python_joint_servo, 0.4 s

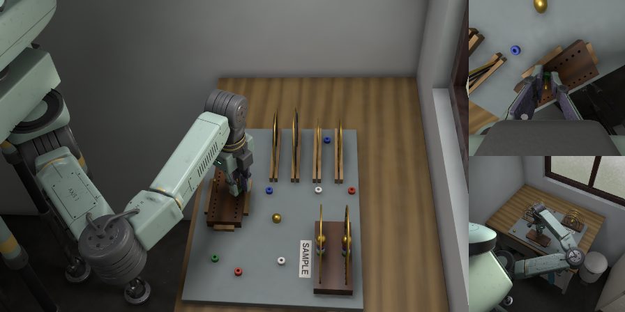R joints 37 95 -82 125 -81 94 -74, 578 170 68, 0 0 -100, -31 -95 0, 14. Torso joints 553. Base. Camera 1046 -574 1126, -36 57 -74, 90 43 -10
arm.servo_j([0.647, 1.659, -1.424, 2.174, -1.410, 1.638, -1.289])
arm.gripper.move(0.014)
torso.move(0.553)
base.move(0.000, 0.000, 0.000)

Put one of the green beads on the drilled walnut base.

arm.servo_j([0.647, 1.647, -1.448, 2.178, -1.433, 1.625, -1.289])
arm.gripper.move(0.009)
